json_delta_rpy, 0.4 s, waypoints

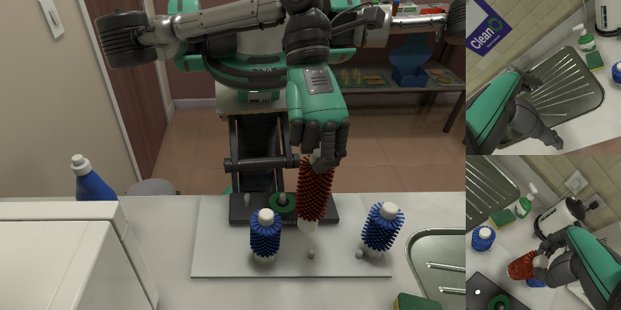R 561 22 242, -1 0 -100, 100 8 -1, 20, tips 15 30 125, 24 64 125, 6 64 125, -10 41 60, -21 41 54. L 519 355 321, 0 0 -100, -100 0 0, 96, tips 15 12 123, 21 -106 124, 4 -106 125, -13 -107 122, -28 -104 102. Camera 909 -119 546, -76 2 -64, 6 100 -4

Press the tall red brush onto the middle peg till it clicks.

{"right": {"position": {"x": -71.7, "y": -24.9, "z": 10.6}, "rotation": {"roll": -0.4, "pitch": -0.2, "yaw": 0.0}, "grip": 0.05, "thumb": {"thumb_x": -0.1, "thumb_y": 6.0, "thumb_z": -1.5}, "index": {"index_x": 0.2, "index_y": -2.9, "index_z": -0.4}, "middle": {"middle_x": 0.0, "middle_y": -2.9, "middle_z": -1.0}, "ring": {"ring_x": -0.1, "ring_y": 0.1, "ring_z": -0.3}, "little": {"little_x": 0.9, "little_y": -0.8, "little_z": 0.6}}, "left": {"position": {"x": -0.5, "y": -0.7, "z": 0.5}, "rotation": {"roll": 0.0, "pitch": -0.1, "yaw": 0.0}}}
